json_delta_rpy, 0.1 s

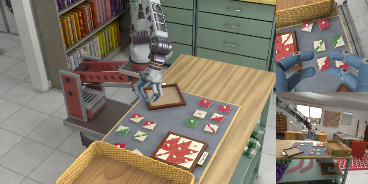R 644 -569 179, -10 -46 -88, -98 21 0, 27, tips 18 -22 131, 18 21 130, -18 21 130, -18 -21 131. Base. Camera 1345 -1745 1154, -44 70 -56, 87 50 -6

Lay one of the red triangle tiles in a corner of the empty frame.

{"arm": {"position": {"x": 0.2, "y": -0.5, "z": -9.2}}}
